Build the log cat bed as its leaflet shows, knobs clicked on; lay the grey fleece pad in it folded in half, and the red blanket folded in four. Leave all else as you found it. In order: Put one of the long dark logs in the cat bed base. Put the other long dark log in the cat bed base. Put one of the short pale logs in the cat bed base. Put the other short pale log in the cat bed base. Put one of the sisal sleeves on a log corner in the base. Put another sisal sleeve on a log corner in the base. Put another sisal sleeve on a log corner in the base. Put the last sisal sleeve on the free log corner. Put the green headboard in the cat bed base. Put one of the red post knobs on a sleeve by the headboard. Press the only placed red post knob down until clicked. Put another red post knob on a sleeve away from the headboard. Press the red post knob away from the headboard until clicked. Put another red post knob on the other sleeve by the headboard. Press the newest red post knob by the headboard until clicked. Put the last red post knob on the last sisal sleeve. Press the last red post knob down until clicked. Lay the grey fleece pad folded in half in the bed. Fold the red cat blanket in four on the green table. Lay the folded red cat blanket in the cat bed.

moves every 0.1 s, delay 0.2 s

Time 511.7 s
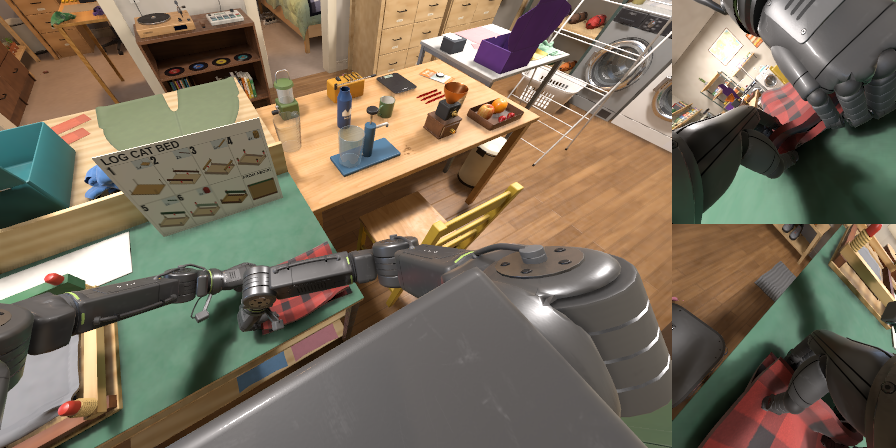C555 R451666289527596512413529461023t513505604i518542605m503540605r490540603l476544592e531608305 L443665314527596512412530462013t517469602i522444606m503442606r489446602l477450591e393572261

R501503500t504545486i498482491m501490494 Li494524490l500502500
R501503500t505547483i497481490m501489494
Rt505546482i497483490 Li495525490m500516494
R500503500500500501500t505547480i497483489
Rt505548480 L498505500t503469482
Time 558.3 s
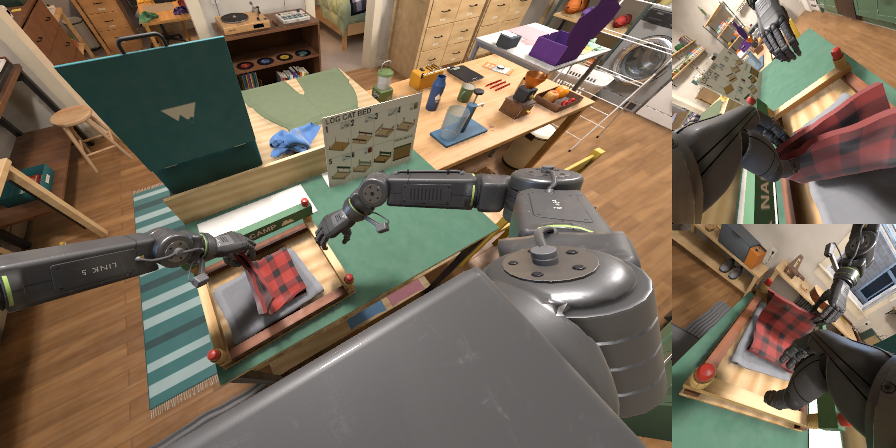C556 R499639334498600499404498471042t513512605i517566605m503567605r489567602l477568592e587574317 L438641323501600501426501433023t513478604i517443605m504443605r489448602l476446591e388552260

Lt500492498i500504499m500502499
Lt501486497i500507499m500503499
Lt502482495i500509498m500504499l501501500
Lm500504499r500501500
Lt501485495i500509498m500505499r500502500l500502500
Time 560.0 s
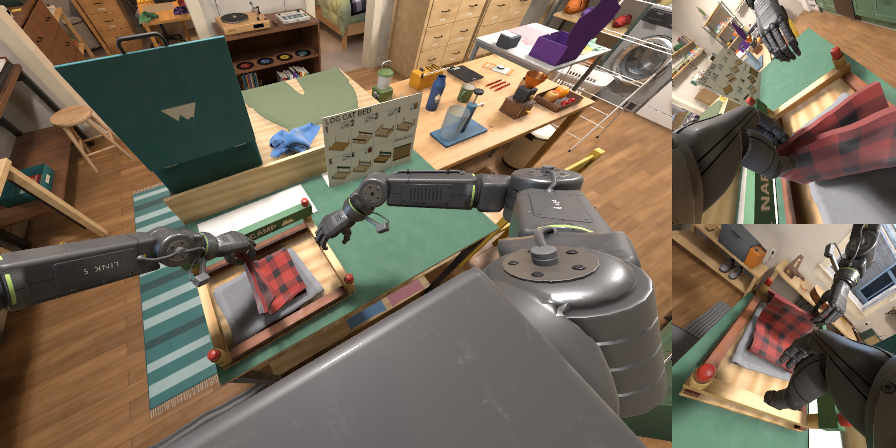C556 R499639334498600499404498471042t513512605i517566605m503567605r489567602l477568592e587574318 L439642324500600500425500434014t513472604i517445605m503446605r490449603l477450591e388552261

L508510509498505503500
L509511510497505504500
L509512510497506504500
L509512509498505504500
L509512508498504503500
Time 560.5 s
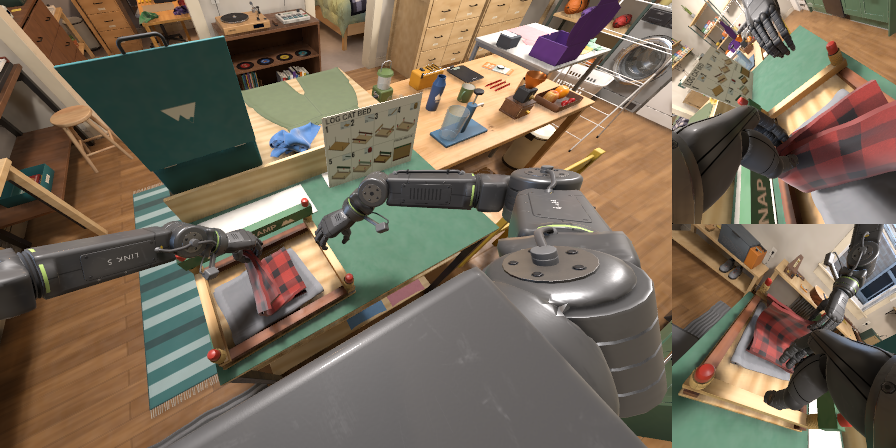C556 R499639334498600499404498471042t513512605i517566605m503567605r489567602l477568592e587574318 L442646327496600497421495438014t514472604i517446605m503446605r490450603l477450591e392556265

L509511507498503503500
L509511507498503503500
L508511507499503503500
L508511507499502503500
L509512506499502502500
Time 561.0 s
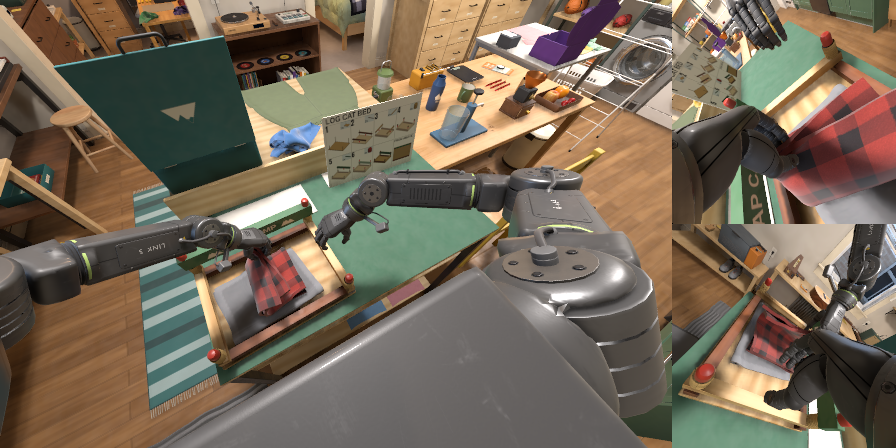C556 R499639334498600499404498471042t513512605i517566605m503567605r489567602l477568592e587574317 L445651331491599494418489444014t514472604i517446605m503446605r490450602l477450591e399561270

L509512506499502502500
L508512506499502503500
L508512505498502503500
L507510504498502502500
L507509503499502502500m500504499
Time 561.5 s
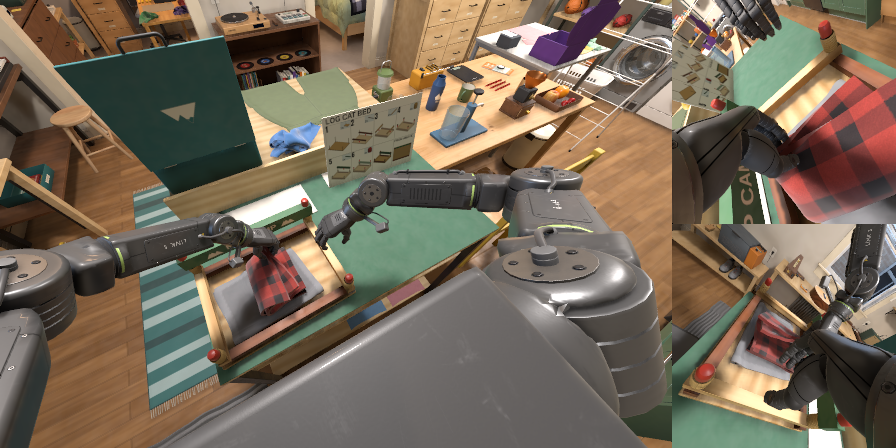C556 R499639334498600499404498471042t513512605i517566605m503567605r489567602l477568592e587574317 L449656335487599492417485447014t515472604i517446605m503447605r490450602l477450591e406566274

L506508502
L504508502500501502500
L504508502r500501500
L504508501499500501500
L504507501499500501500
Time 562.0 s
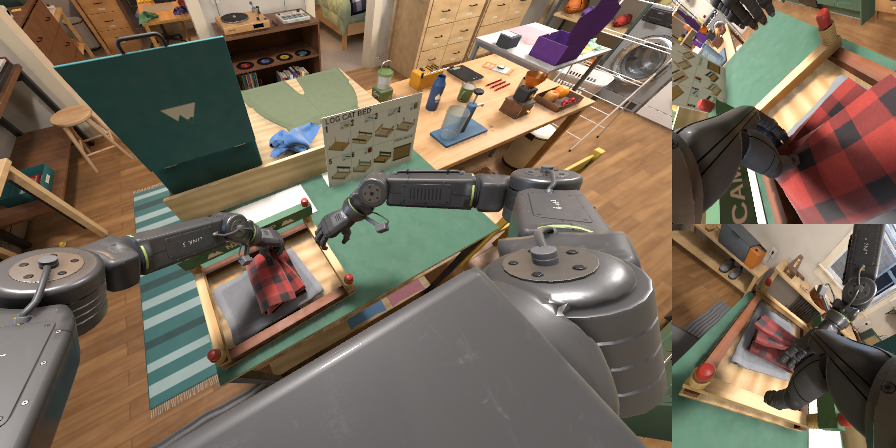C556 R499639334498600499404498471042t513512605i517566605m503567605r489567602l477568592e587574317 L451661337484598491416482449014t515473604i517446605m503447605r490450602l477450591e411570277

L504507501
L504507501499501502500
L504508501i500510497
L504507501
L503508501500500501500
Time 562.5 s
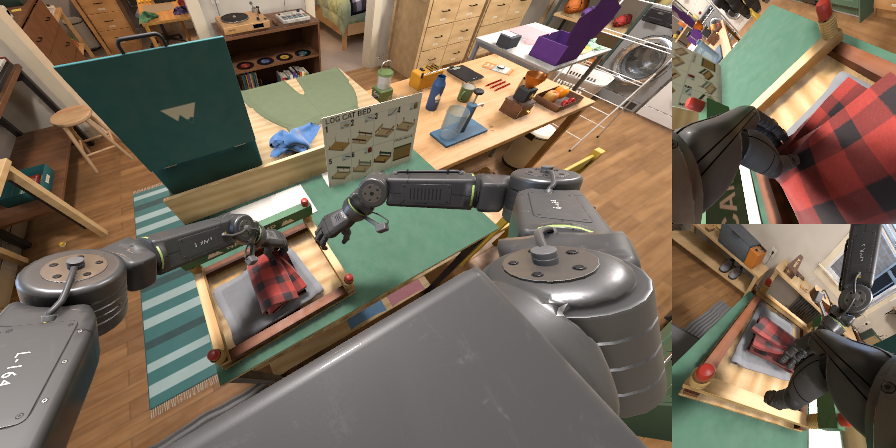C556 R499639334498600499404498471042t513512605i517566605m503567605r489567602l477568592e587574317 L453665338483598489416479449014t515473604i517446605m503447605r490451603l477450591e416573278

L503507501500500501500
L502505500
hold
L501501499
hold
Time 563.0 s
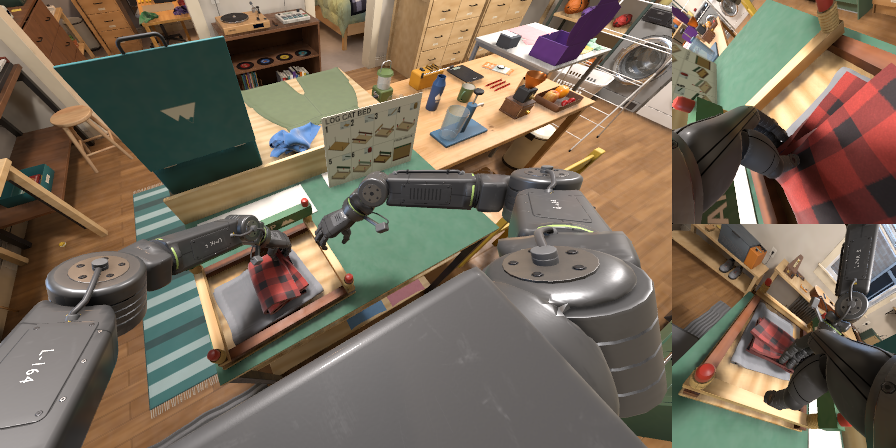C556 R499639334498600499404498471042t513512605i517566605m503567605r489567602l477568592e587574317 L455668339481598489416478450014t515473604i517446605m503447605r490451603l477450591e420576278

hold
L500499498
hold
R499501497499499500500
R497503495499498501500
R494507491498497503500e495504502
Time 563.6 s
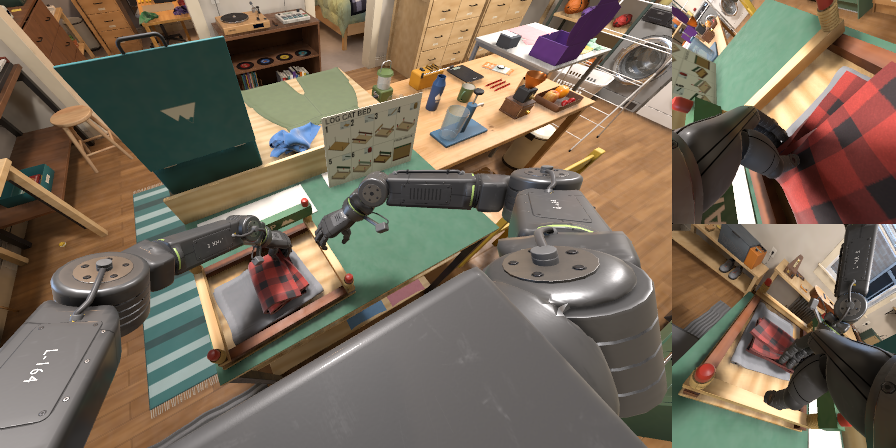C556 R499639334498600499404498471042t513512605i517566605m503567605r489567602l477568592e587575317 L455668339481597489416478450014t515473604i517446605m503447605r490451603l477450591e421577278

R490510487498495505500
R486515483497492507500
R483520478496490509500
R480523475495489511500
R478525473495488512500
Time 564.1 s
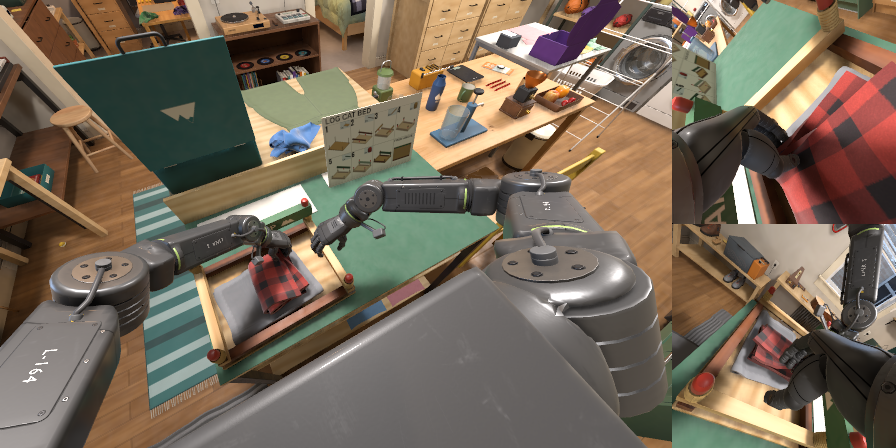C556 R495644329492600495407491464042t513512605i517566605m503567605r489567602l477568592e585577318 L455668339481597489416478450014t515473604i517446605m503447605r490451603l477450591e420576278

R478523474495489511500
R480520477496490509500
R481515481497493507500
R481511483
R480508484
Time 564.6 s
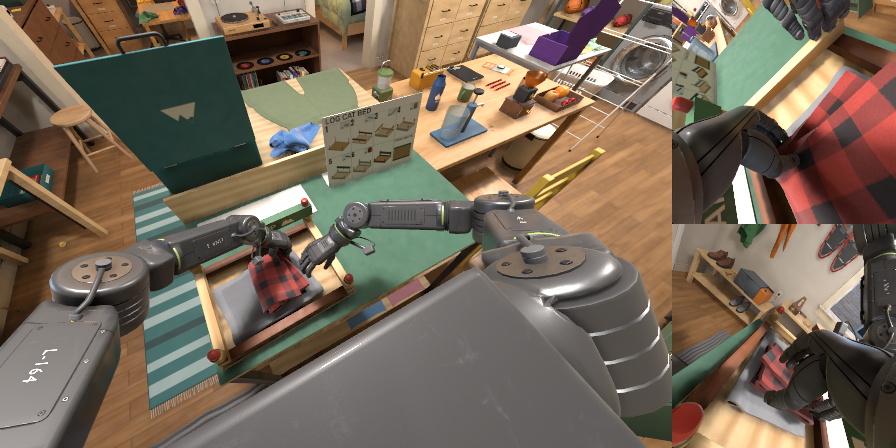C556 R486653319478597486417474451042t513512605i517566605m503567605r489567602l477568592e578588315 L455668339481597489416478450014t515473604i517446605m503447605r490451603l477450591e420576278

R479507485
R479506486
R478505486
R478505486
R478505486e481506502
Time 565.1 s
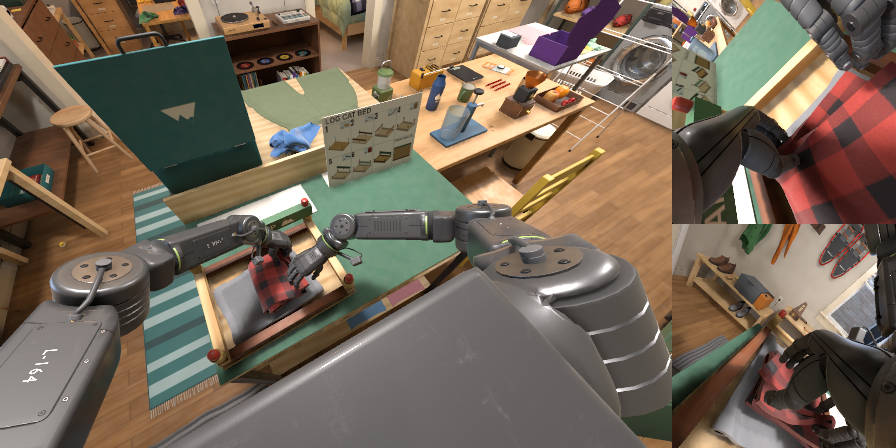C556 R477657314476596485419471450042t513512605i517566605m503567605r489567602l477568592e571594315 L455668339481597489416478450014t515473604i517446605m503447605r490451603l477450591e421576278

R478506487
R479506487
R483507490
R487508493
R492508496
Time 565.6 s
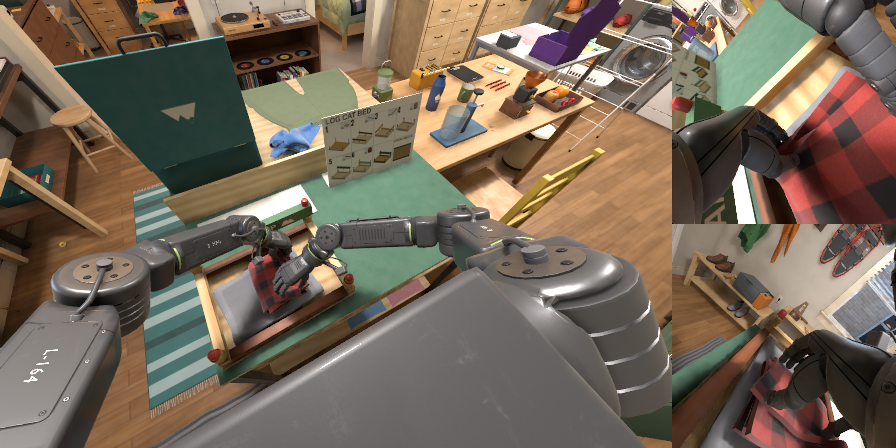C556 R468660308476596484419471450042t513512605i517566605m503567605r489567602l477568592e563597315 L455668339481598489416478450014t515473604i517446605m503447605r490451603l477450591e421577278

R494508499
R496508500
R496509501
R497509501
R497509501t499500500
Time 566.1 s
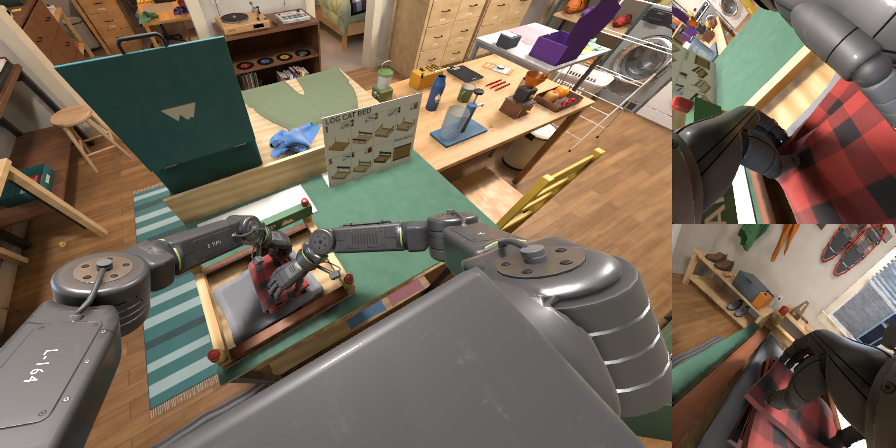C556 R464664308476596484419471450042t513512605i517566605m503567605r489567602l477568592e559600314 L455668339481598489416478450014t515473604i517446605m503447605r490451603l477450591e421577278

R497508501
R497509501
R497508501t498500500
R497508501
R498506501
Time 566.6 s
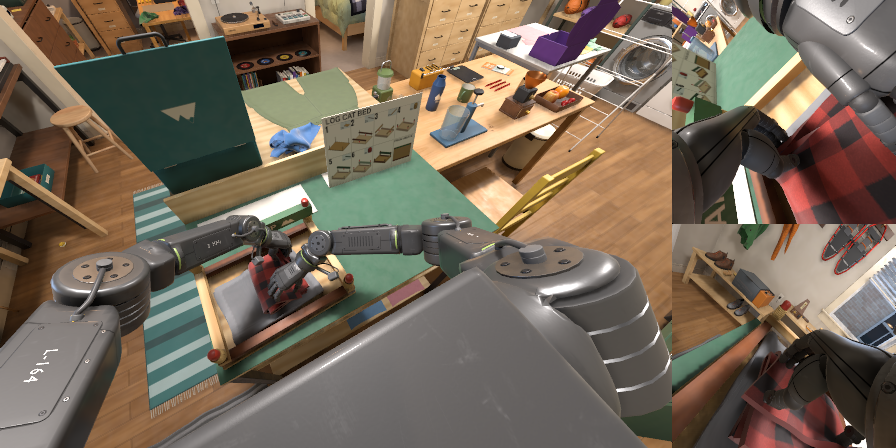C556 R463668309476596484418471450042t514512605i517566605m503567605r489567602l477568592e556601313 L455668339481597489416478450014t515473604i517446605m503447605r490451603l477450591e421577278

Rt497500500
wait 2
Rt496499499
hold
Rt495499499
hold
Rm500499499
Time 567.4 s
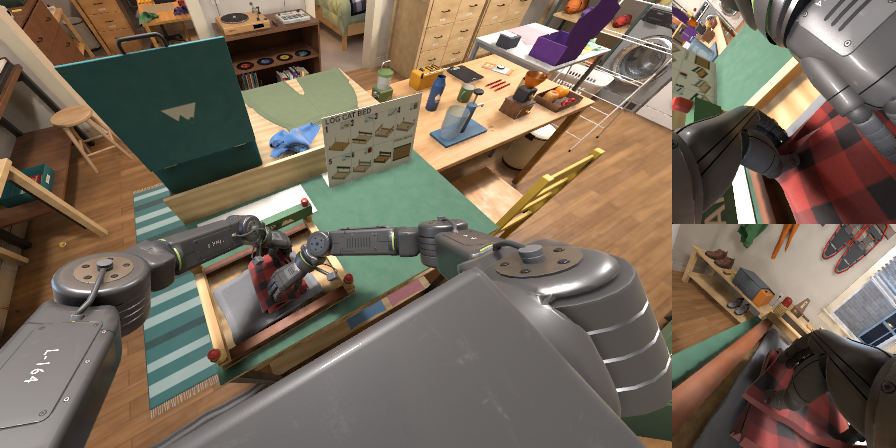C555 R463670309476596485418472450042t513512604i517566605m503567605r489567602l477568592e555602312 L455668339481598489416478450014t515473604i517446605m503447605r490451603l477450591e421577279

Rt496498500
Rt496498501
hold
Rm500500501
Ri501501500
hold
Rt495498500
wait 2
Ri499500500 Lt499484495i500509498
Lt498495499i501500500m500496501r499493501l500494501
Rt496497499 Lt498514501i501485501m500483501r499482501l498480501
Lt498526500i500477500m500479501r500473499l499475499
Lt498528500i500478499m500481500l501479497
Lt499521498i500486498m500488499r501487498
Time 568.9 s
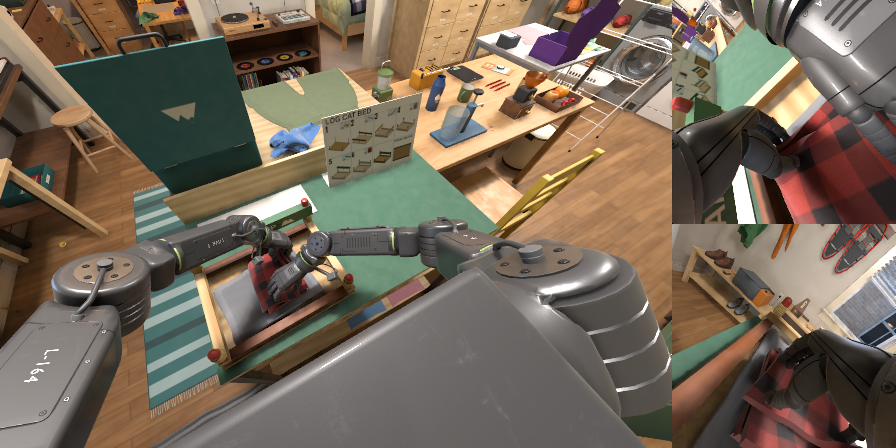C555 R463670309476596485418472450042t512512605i517567605m503566606r489567602l477568592e555603312 L455668339481597489416478450028t514478605i518437606m503437606r489439604l475437593e421577279

Lt499508499i500496499
Lt500501500r500498500l500498500
Li500501501
Lt500498500l500499500
hold
Li500501500
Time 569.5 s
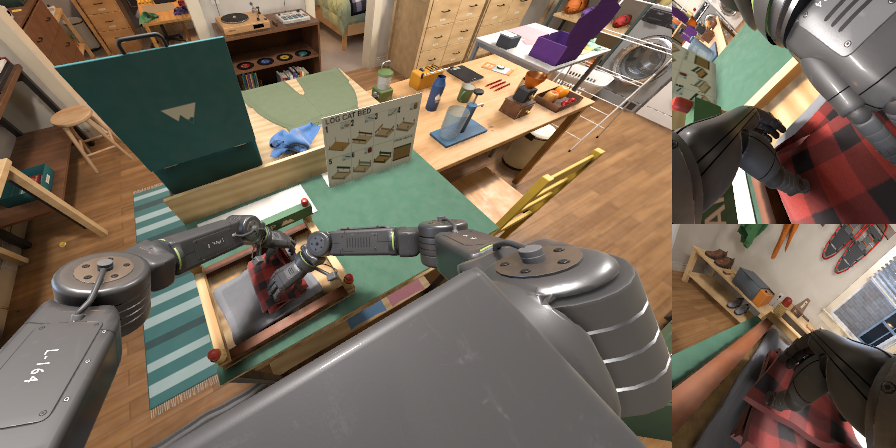C555 R462670309476596485418472450042t512512604i517567605m503566606r489567602l477568592e555603312 L455668339481597489416478450068t513501605i518421605m503421605r490421602l477420590e421577279

hold
hold
Rt497498501
hold
hold
Rt498497500
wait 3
Le499509495
Rt498497499 Le498519490
Le498525486
L499499499500500501500e501526485
Le504526485
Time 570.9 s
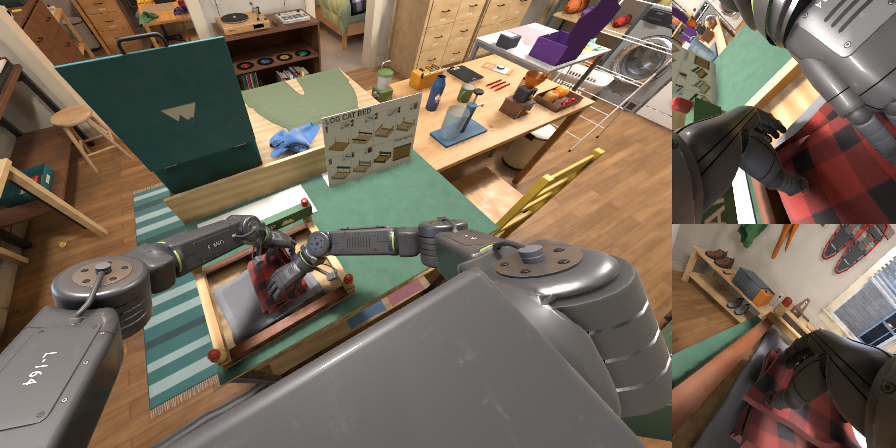C556 R462670309476596485418472450042t512512605i517567605m503566606r489567602l477568592e555602312 L455668339481597489416478450066t513500604i518422605m503421605r490421602l477420590e420579277

Le508527485
L499500498500500500500e510527485
Le514526486
Le517524487
Rt498498501 Le520523488
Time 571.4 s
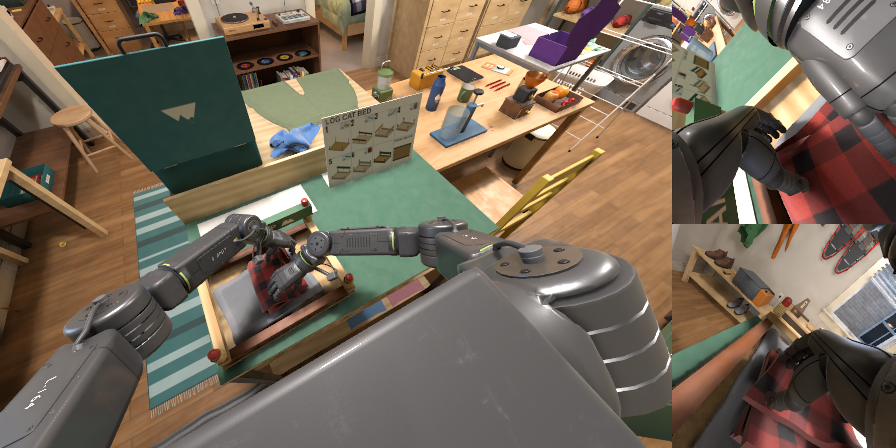C555 R462670309476596485418472450042t512512604i517567605m503566606r489567602l477568592e555602312 L455668339480597488416477450066t513500604i518422605m503421605r490421602l477420590e422590271

L500498499e518519490
L499494499501500499500e509512493
L500489500502499498500
L500484501502499497500
L500481501502499496500
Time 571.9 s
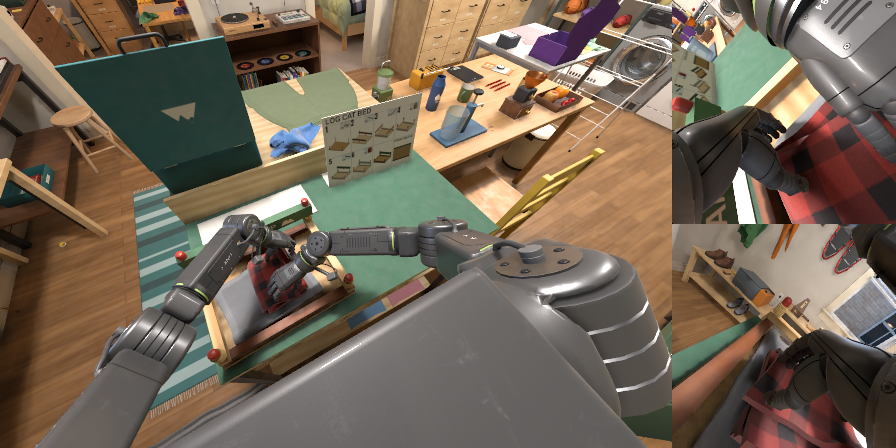C555 R462670309476596485418472450042t512512605i517567605m503566606r489567602l477568592e555602312 L455668339481597488416478450066t513500604i518422605m503421605r490421602l477420590e428599265

L499479500503499496500
L497479498503498496500
L495480495503497496500
L489480490502496496500
L483479484502493497500
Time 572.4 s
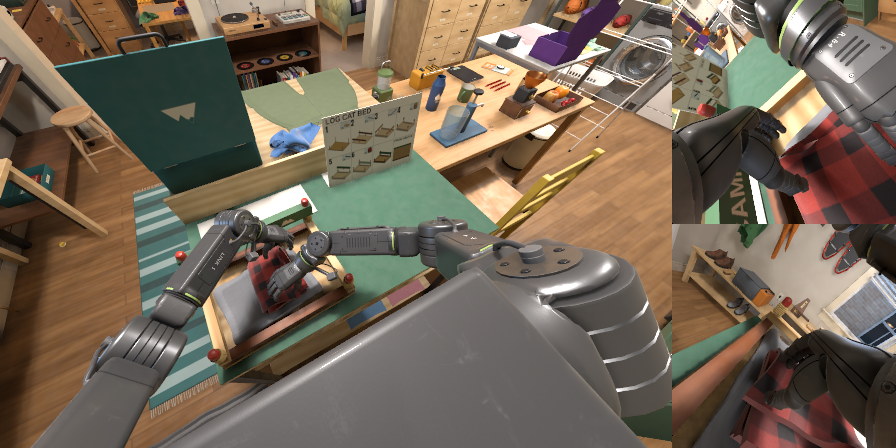C555 R462670309476596485418472450042t512512605i517567605m503566606r489567602l477568592e555602312 L455660340486599492416484448066t513500604i518422605m503421605r490421602l477420590e424600262

Rt499497499 L476477478502490497500e468503471
L469475471502488498500
L464473466503486497500
L460471462503485497500
L458469461503484497500
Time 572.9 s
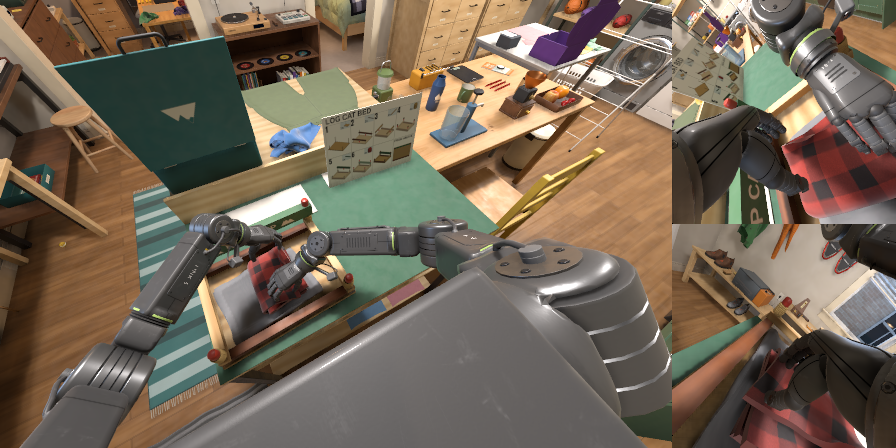C556 R462670309476596485418472450042t513512604i517567605m503566606r489567602l477568592e555602312 L447651333491599494422490439066t513500604i518422605m503421605r490421602l477420590e412601252

L458469460502483497500
L459469461502484497500
Rt498498501 L462471464502485497500
L466475468502487498500
Rm500501499 L472479473502489498500
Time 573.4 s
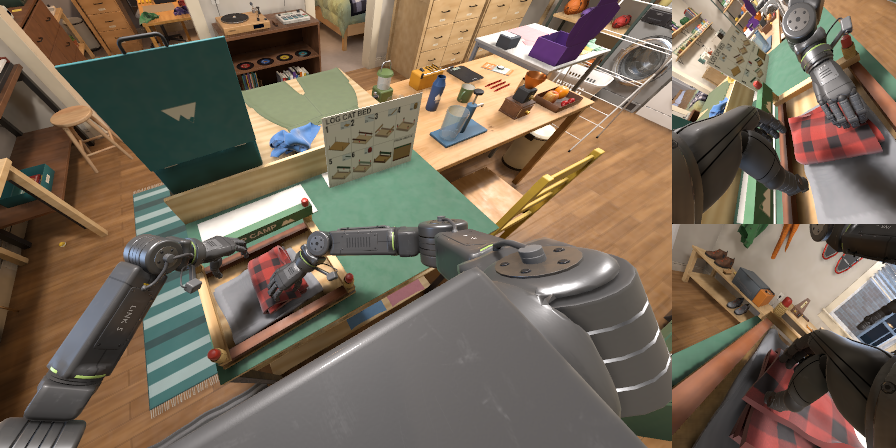C555 R463670310476596485418472450043t513511604i517567605m503566606r489567602l477568592e555603312 L430638318497600498438496422066t513500604i518422605m503421605r490421602l477420590e398600231

L478484479501491498500
Rm500501500 L484488485501494499500
Rt498499500 L490492490501496499500
L495496495500498500500
hold
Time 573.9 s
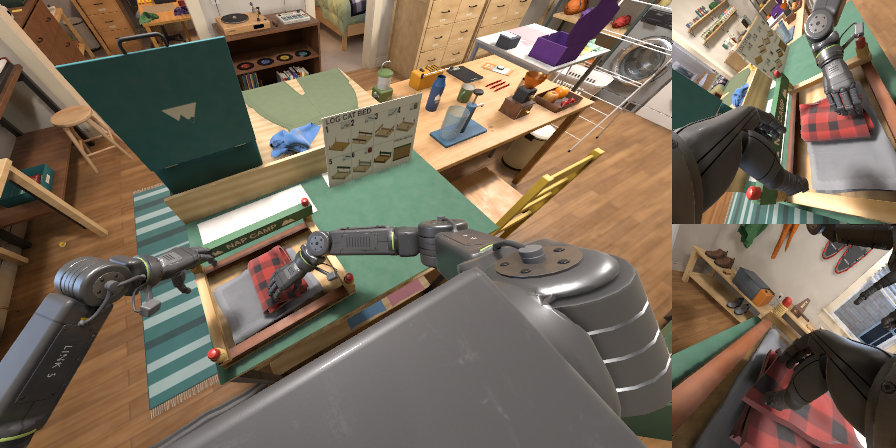C555 R463670310476596485418472450043t513511605i517567605m503567605r489567602l477568592e555602313 L418629307500600500451500413066t513500604i518422605m503421605r490421602l477420590e390595216

hold
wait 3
R501501500
R502500501
R503500501
R504500502t498499499
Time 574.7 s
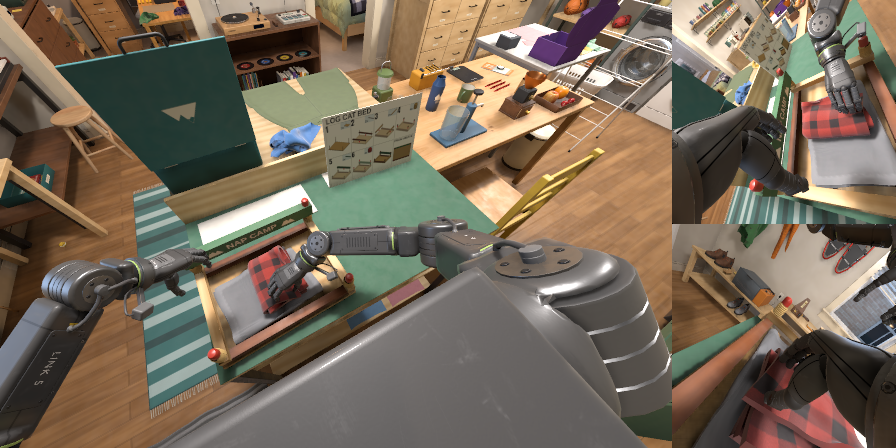C555 R463670310476596485418472450042t513512605i517567605m503567605r489567602l477568592e555602313 L417628306500600500453500412066t513500604i518422605m503421605r490421602l477420590e390594215

R504501502
R504501502m500499500
R505501502t498496500
R505500502
R505500502t498494501
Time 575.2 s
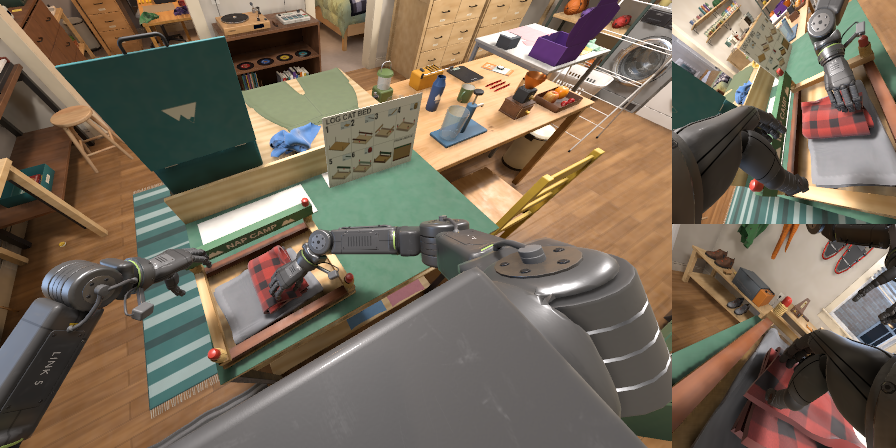C555 R464670311476596485418472450040t513515604i517567605m503567605r489567602l477568592e556602313 L417628306500600500453500412066t513500604i518422605m503421605r490421602l477420590e390594215

R505500502t498494501
R504501502t498494501
Rt498493500
hold
Rt499493500
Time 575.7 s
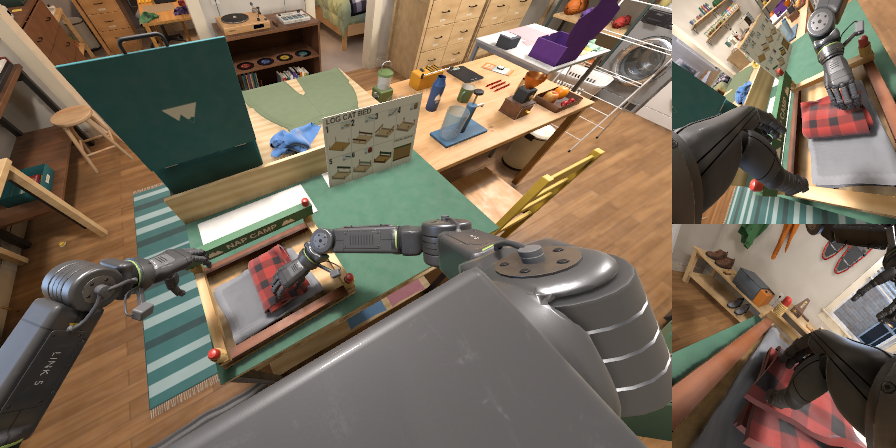C555 R465670312476596485418471450040t512514604i517567605m503567605r489567602l477568592e557602313 L417628306500600500453500412066t513500604i518422605m503421605r490421602l477420590e390594215

Rt499493500
hold
R501499500t499490500i500502500m500502500r500502500l499503500
R501497500t500486500i500505500m500506500r500505500l499506500
R502495500t500485500r500505500l500505500
R503493500t500487499
R503491500t500490499m500501500
R502490500
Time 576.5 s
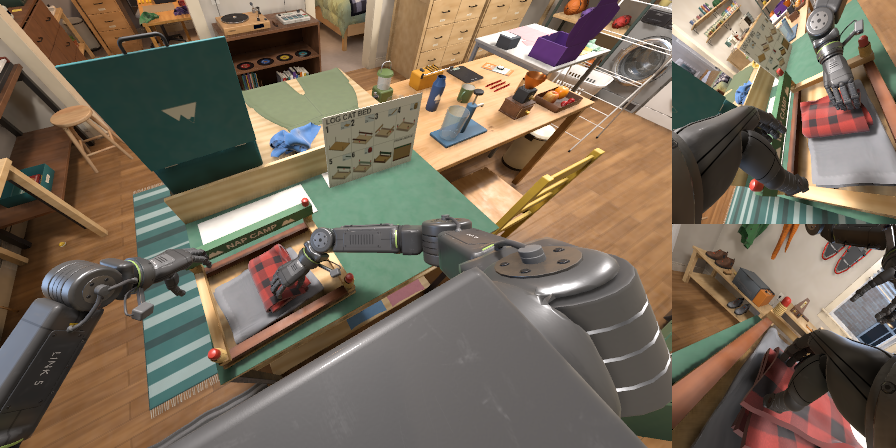C555 R465669312476596485418472450052t512507605i517571605m503571605r489571602l477574592e557602313 L417628306500600500453500412066t513500604i518422605m503421605r490421602l477420590e390594214

R502489500t501496499
R501489500t501499500
R501488501t501502500
R501487502501500499500t500505500
R502485505502500498500t500506500
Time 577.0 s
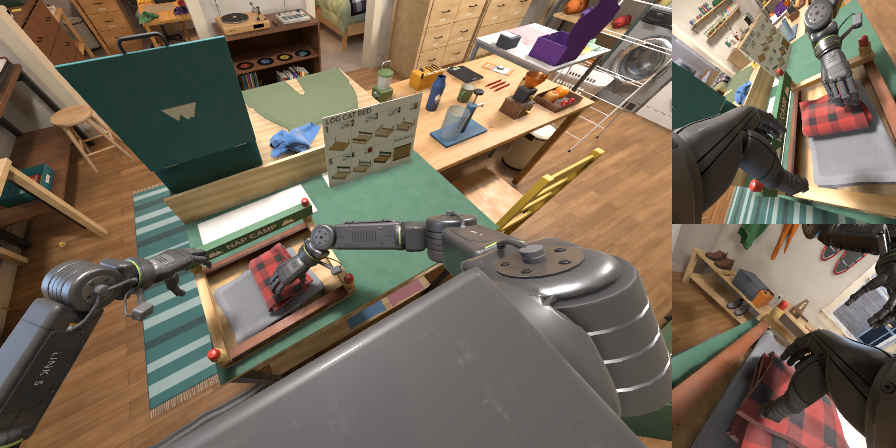C555 R465665312476596485418472450060t512499604i517572605m503572605r489572602l477574592e559600314 L417628306500600500453500412066t513500604i518422605m503421605r490421602l477420590e390594214

R503483508502500496500t500505500
R504481512503501495500
R504479514503501494500
R504478516504501494500
R504478515504501494500
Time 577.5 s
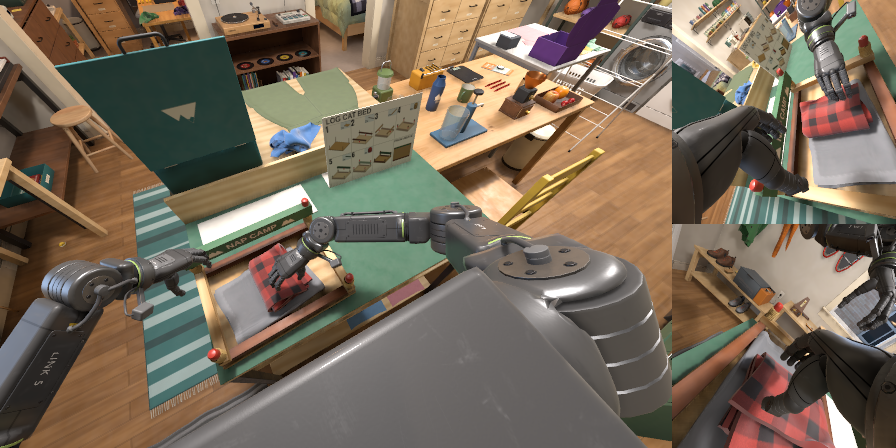C555 R466658315480597487417476449054t513505604i517572605m503572605r489572602l477574592e560596317 L417628306500600500453500412066t513500604i518422605m503421605r490421602l477420590e390594214

R504479514504501494500
R504483512503501495500
R503487509502501497500
R502492505501501498500
hold
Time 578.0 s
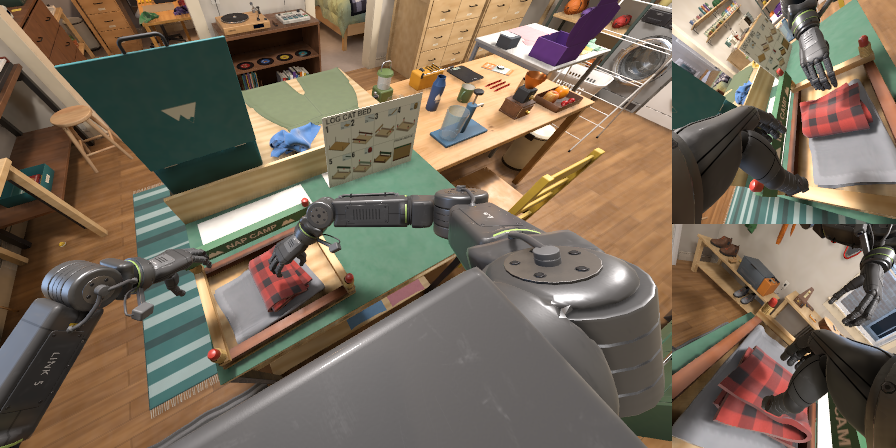C555 R468650321488599493415486450053t513506604i517572605m503572605r489572602l477574592e561590322 L417628306500600500453500412066t513500604i518422605m503421605r490421602l477420590e390594214

hold
hold
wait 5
R503496500t500496500i500505500m500505500r500505500l500504499 L500499496t500505500i500495500m500496500r500496500l500497498
R505492502t500491500i500510500m500510500r500510500l499509497e504493504 L499499494t500510499i500493500m500490500r500492500l500493496
R508485504t500486500i500515500m500515500r500515500l499512495 L498499489t500510499i500492499m500490500r500490500
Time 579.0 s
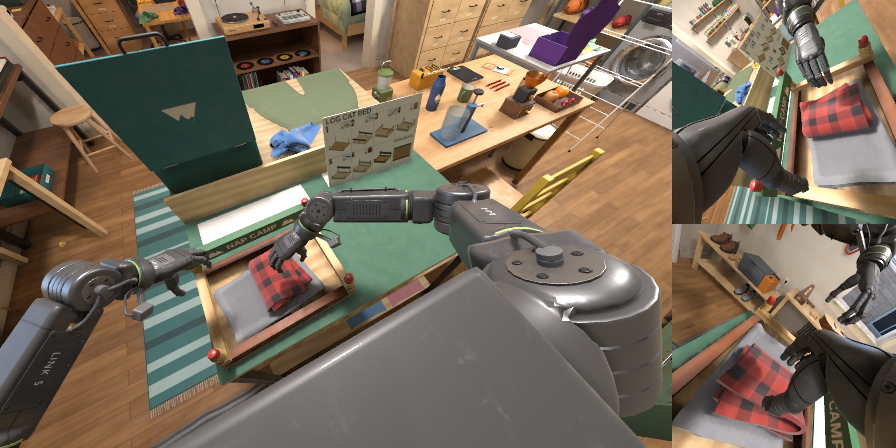C555 R468648323490599494414488450054t513506604i517572605m503572605r489572602l477574592e561589323 L417628306500600500453500412066t513500604i518421605m503421605r490421602l477420590e390594214

R512479505t500487499i500512499m500513500r500511500l499510495 L496499485i500494499
R518473506r500507500 L494499480l499495497
R526471507500502500500r500503500 L492498477l499496498
R536474505500507500500 L490498471
R546479502500513499500 L489498467
